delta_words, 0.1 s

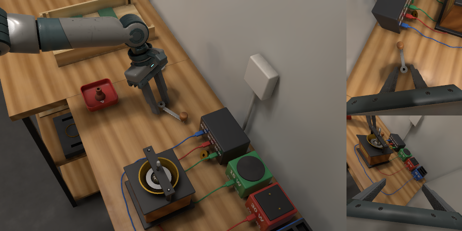R 41 666 104, 55 63 54, 84 -42 -36, 128. L -21 811 640, 28 94 -19, -57 0 -82, 42. Camera 831, 2 80 59, 100 -2 0

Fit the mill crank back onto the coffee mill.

R right 0 L right 0 close 40
